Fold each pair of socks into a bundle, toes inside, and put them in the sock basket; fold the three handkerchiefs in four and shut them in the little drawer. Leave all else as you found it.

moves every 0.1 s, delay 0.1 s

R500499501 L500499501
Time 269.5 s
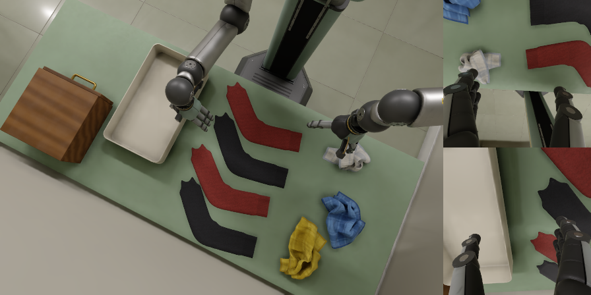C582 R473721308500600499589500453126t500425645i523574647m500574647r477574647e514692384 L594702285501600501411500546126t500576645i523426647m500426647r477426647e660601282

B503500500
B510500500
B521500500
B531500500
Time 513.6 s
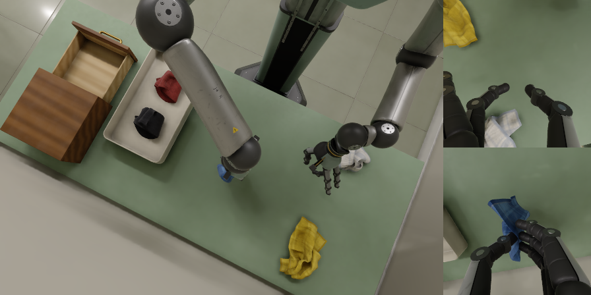C582 R513706260501600499581498441000t500492643i523507646m500509645r477507646e478600318 L584726260484594470445517582026t500523645i523397629m500479647r477398629e648674340

R495497506500502500500
R490495511
R484493516499503501500
R481492520499504501500
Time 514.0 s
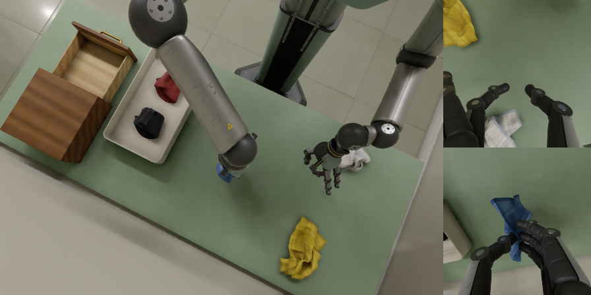C582 R510704263501600499579499439000t500492643i523507646m500510645r477507646e475600319 L584726260484594470445517582026t500523645i523397629m500479647r477398629e648674340

R479492522499505501500
R478491523499505501500e474492517
R477491524500505501500e476490517
R477491524500505501500
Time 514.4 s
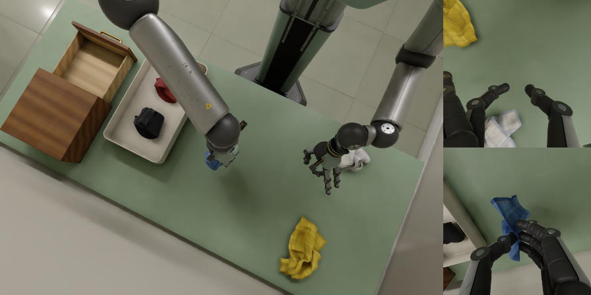C582 R501701272499600497575499433000t500492643i523507646m500509645r477507646e463597326 L584726260484594470445517582026t500523645i523397629m500479647r477398629e647674340

R478492524500505501500
R478492525499505501500
R478492525499505501500
R478492525500505501500
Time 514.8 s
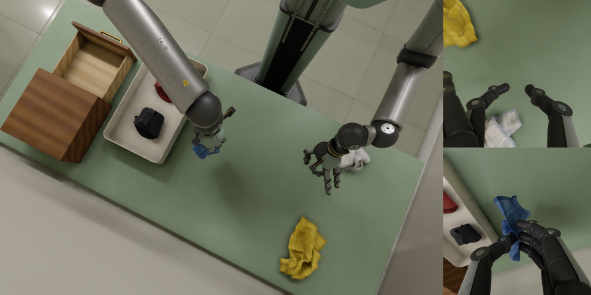C582 R491697283497600496569499428000t500492643i523507646m500510645r477507646e452594335 L584726260484594470445517582026t500523645i523397629m500479647r477398629e648673340

R478492525500505501500
R479493524499505502500e482493522
R478494525499505502500e483493523
R478494526500505501500e484495525
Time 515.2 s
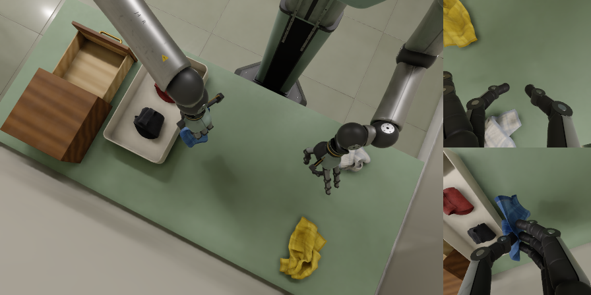C582 R481694293495600495563500423000t500492643i523507646m500510645r477507646e444591346 L584726260484594470445517582026t500523645i523397629m500479647r477398629e648673340

R479494525500505501500e485496525
R478495525499505501500e485497528
R479496526499505501500e487497527
R479497526500505502500
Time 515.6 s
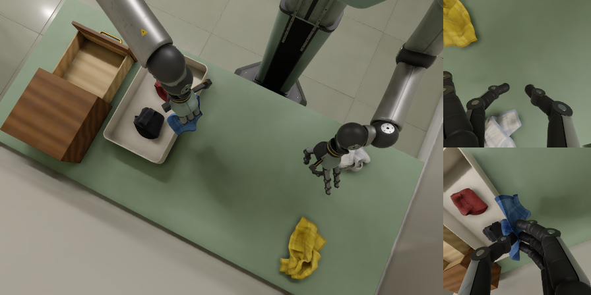C582 R471692304493600494557499418000t500492643i523507646m500510645r477507646e436589358 L584726260484594470445517582026t500523645i523397629m500479647r477398629e648673340

R480496525499506501500
R480497525499507500500
R480498526499508500500
R480498527498508501500
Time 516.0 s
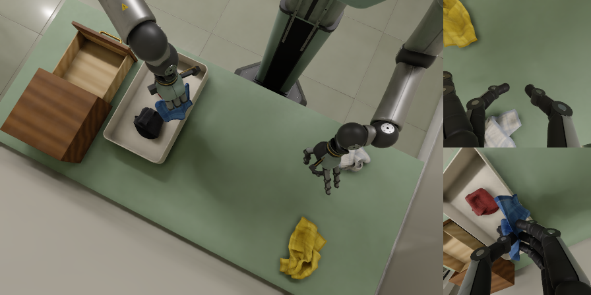C582 R462691315491599494549499413000t500492643i523507646m500510645r477507646e431589372 L584726261484594470445517582026t500523645i523397629m500479647r477398629e648674340

R480497528498509501500
R482497527498509500500
R482498527498508500500
R482498527498508500500
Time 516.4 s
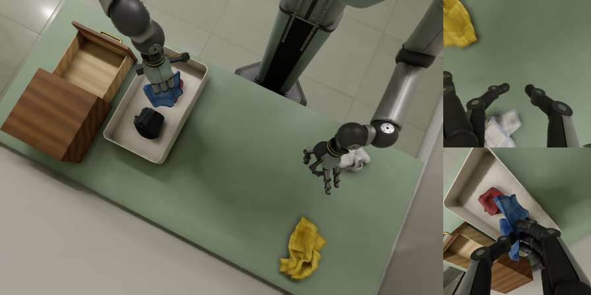C582 R453691327490599492537496407000t500492643i523507646m500510645r477507646e428590389 L584726261484594470445517582026t500523645i523397629m500479647r477398629e648674340

R482498528498509500500
R482498528498509500500
R482498528498508500500
R482498528498508500500
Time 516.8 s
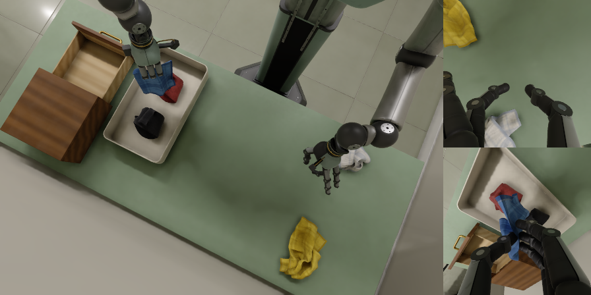C582 R445690339489599490525493403000t500492643i523507646m500510645r477507646e428591407 L584726261484594470445517582026t500523645i523397629m500479647r477398629e647674340

R482498528499509500500
R482498528499509500500
R482498528498509500500
R482498528498508501500
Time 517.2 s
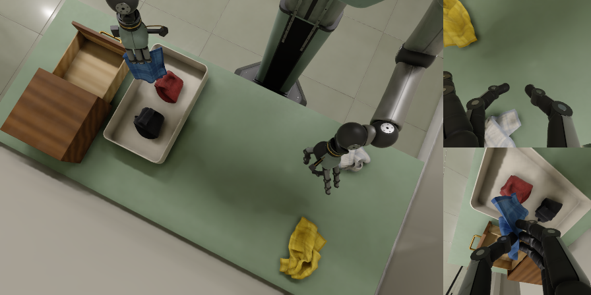C582 R436690351488599489512490401000t500492643i523507646m500510645r477507646e432593424 L584726261484594470445517582026t500523645i523397629m500479647r477398629e647674340

R482498528498508501500
R482499526498509500500e517508531
R482499526498509500500e517508529
R481498525498508500500
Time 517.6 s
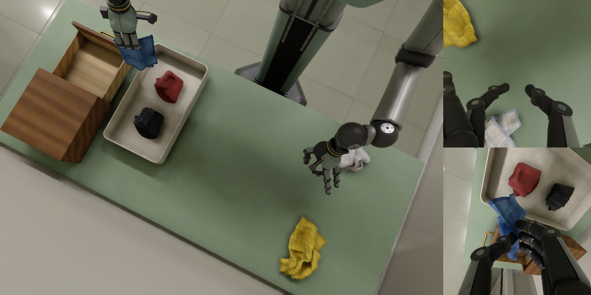C582 R427690363487598487498487401000t500492643i523507646m500510645r477507646e440595440 L584726261484594470445517582026t500523645i523397629m500479647r477398629e647674339

R481499526498508500500
R480499526498509500500
R480498525498509500500
R480499525498508499500e514507515
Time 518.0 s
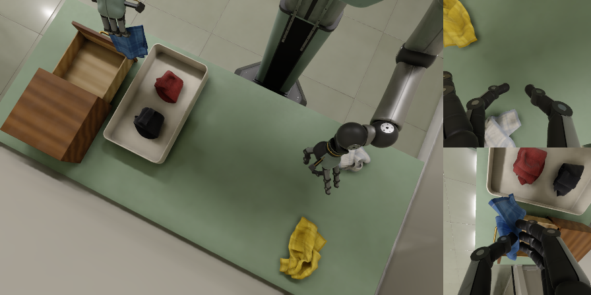C582 R418689374485598486486484402000t500492643i523507646m500510645r477507646e447597451 L584726261484594470445517582026t500523645i523397629m500479647r477398629e648673339

R479501524497508498500
R479502524497508498500
R478502525498507498500
R478503524497507498500
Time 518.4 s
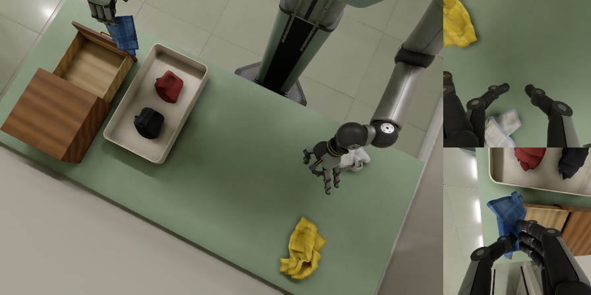C582 R408690385487598484473481406000t500492643i523507646m500510645r477507646e453599457 L584725261484594470445517582026t500523645i523397629m500479647r477398629e647674339

R478503524497508498500
R478504523497508498500e504504503
R479504521497507498500e503505502
R482503519498507499500
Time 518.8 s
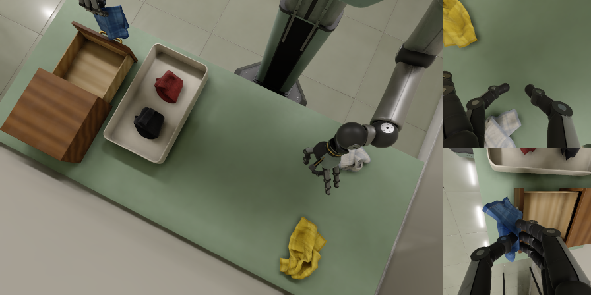C582 R398692395488597480462477410000t500492643i523507646m500510645r477507646e456600459 L584725261484594470445517582026t500523645i523397629m500479647r477398629e647674339

R485502516499506499500
R490501511499504499500
R495500506
hold
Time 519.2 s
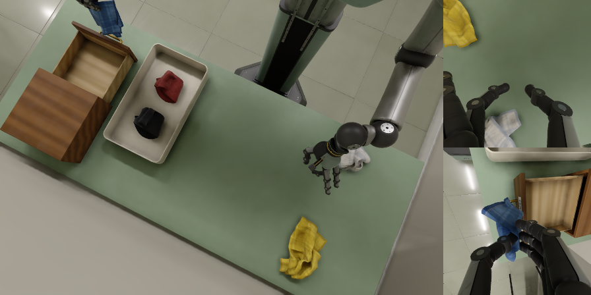C582 R392694401489597479455476414000t500492643i523507646m500510645r477507646e455600459 L584726261484594470445517582026t500523645i523397629m500479647r477398629e647674339

R502499501
hold
hold
hold
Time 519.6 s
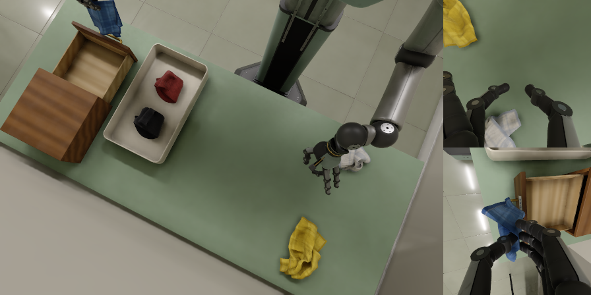C582 R392694401489597479455476414000t500492643i523507646m500510645r477507646e455600459 L584726261484594470445517582026t500523645i523397629m500479647r477398629e647674339

R502499500
R503498499
hold
hold
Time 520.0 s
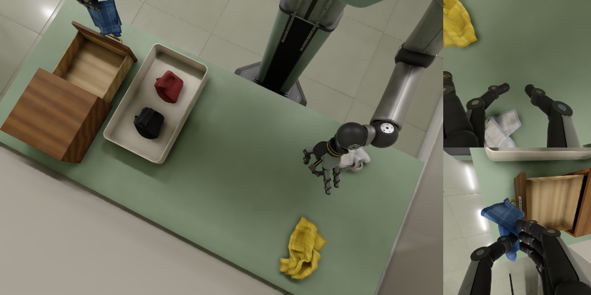C582 R392694401489597479455476414000t500492643i523507646m500510645r477507646e455600459 L584726261484594470445517582026t500523645i523397629m500479647r477398629e647674339

hold
hold
hold
hold
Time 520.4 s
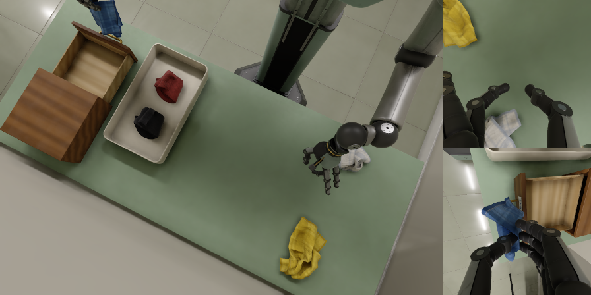C582 R392694401489597479455476414000t500492643i523507646m500510645r477507646e455600459 L584726261484594470445517582026t500523645i523397629m500479647r477398629e647674339

hold
hold
hold
hold
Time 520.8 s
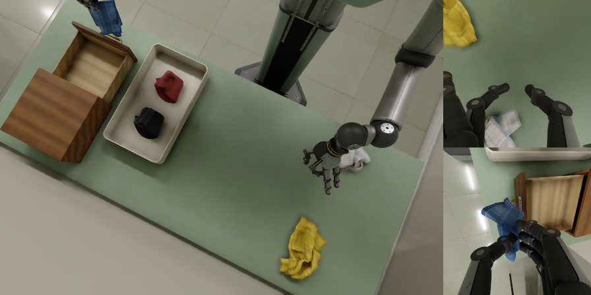C582 R392694401489597479455476414000t500492643i523507646m500510645r477507646e455600459 L584726261484594470445517582026t500523645i523397629m500479647r477398629e647674339

hold
hold
hold
hold
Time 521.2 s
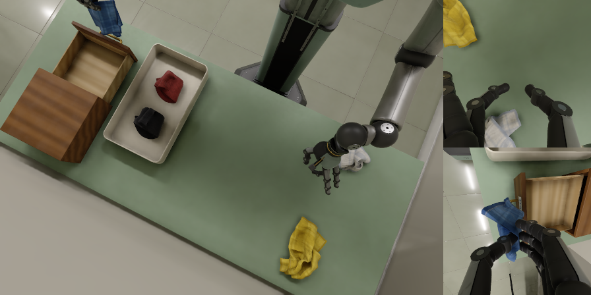C582 R392694401489597479455476414000t500492643i523507646m500510645r477507646e455600459 L584726261484594470445517582026t500523645i523397629m500479647r477398629e647674339

hold
hold
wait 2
R500500498
R497501495
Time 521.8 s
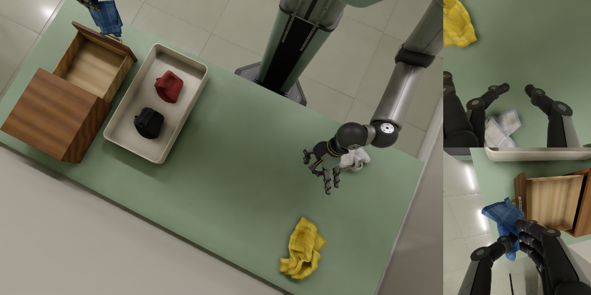C582 R392694401489597479455476414000t500492643i523507646m500510645r477507646e455600459 L584726261484594470445517582026t500523645i523397629m500479647r477398629e647674339

R495503493
R494504491
R493504490
R492505489
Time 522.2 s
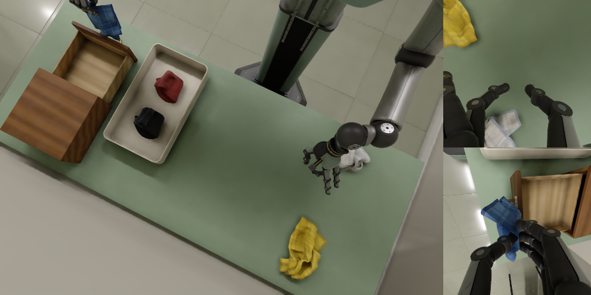C582 R389696397489597479455476414000t500492643i523507646m500510645r477507646e452600456 L584726261484594470445517582026t500523645i523397629m500479647r477398629e647674339

R493506489
R493506488
R493506489
R493506489
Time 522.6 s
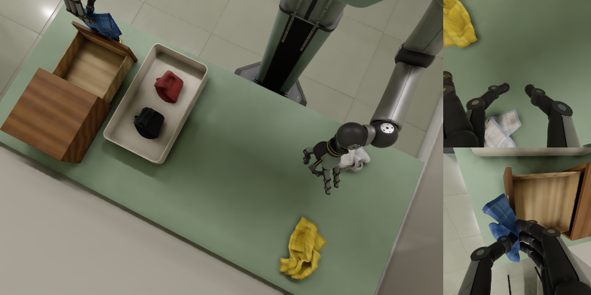C582 R385699392489597479455476414000t500492643i523507646m500510645r477507646e447599450 L584726261484594470445517582026t500523645i523397629m500479647r477398629e647674339

R494507490
R495507490
R495507490
R495508490e488493483
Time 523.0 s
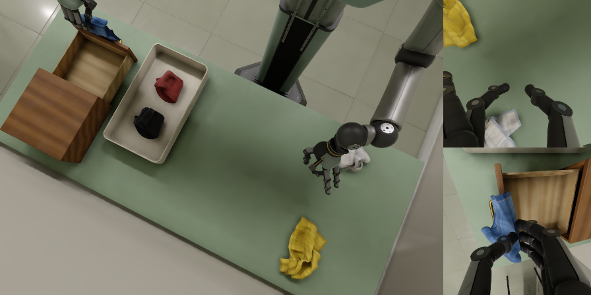C582 R382703387489597479455476414000t500492643i523507646m500510645r477507646e442598444 L584726261484594470445517582026t500523645i523397629m500479647r477398629e647674339

R495509489
R496509489
R495509489499500501500
R496510491
